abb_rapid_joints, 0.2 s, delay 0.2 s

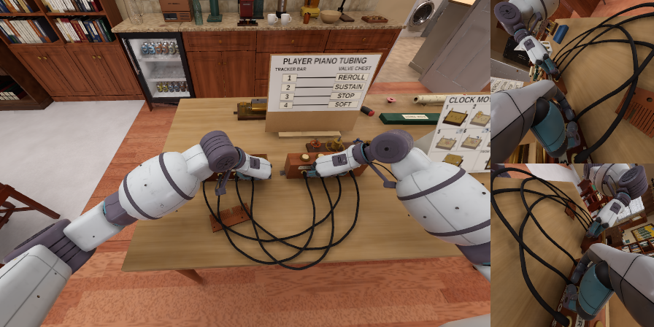R joints 24 51 1 120 74 -72 -69, 578 -348 845, 40 -11 -91, 12 99 -6, 0, tips 28 42 135, 27 69 135, 9 55 78. L joints 69 28 -62 117 48 -68 -30, 600 -96 845, 41 3 -91, 6 100 6, 0, tips 26 -42 135, 28 -68 136, 9 -55 78. Torso joints 450. Base. Head -8 50. Camera 204 -11 1402, 64 -9 -76, -14 -99 0
T_ROB_R: MoveAbsJ [23.8,51.2,1.2,120.3,73.9,-71.8,-68.7], vmax, fine, tool0;
T_ROB_R: g_MoveTo 0.0;
T_ROB_R: Set_thumb [27.9,42.5,135.1];
T_ROB_R: Set_index [27.4,68.5,134.9];
T_ROB_R: Set_middle [8.9,55.4,78.4];
T_ROB_L: MoveAbsJ [69.5,28.0,-61.7,116.7,47.7,-68.5,-29.9], vmax, fine, tool0;
T_ROB_L: g_MoveTo 0.0;
T_ROB_L: Set_thumb [25.6,-41.8,135.1];
T_ROB_L: Set_index [28.1,-67.7,135.7];
T_ROB_L: Set_middle [8.7,-55.5,78.3];
Set_torso [449.7];
Set_base [0.0,0.0,0.0];
Set_head [-7.9,50.0];

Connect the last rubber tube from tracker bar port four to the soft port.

T_ROB_R: MoveAbsJ [27.6,52.5,-3.4,120.8,68.6,-74.1,-65.7], vmax, fine, tool0;
T_ROB_R: Set_thumb [27.7,64.3,121.9];
T_ROB_R: Set_index [31.6,49.8,123.2];
T_ROB_R: Set_middle [8.9,55.3,78.9];
T_ROB_L: MoveAbsJ [72.0,26.0,-63.7,115.1,46.3,-73.6,-29.5], vmax, fine, tool0;
T_ROB_L: Set_thumb [27.3,-63.8,122.5];
T_ROB_L: Set_index [31.5,-48.5,122.7];
T_ROB_L: Set_middle [8.7,-55.5,78.2];
Set_base [-0.1,0.0,0.0];
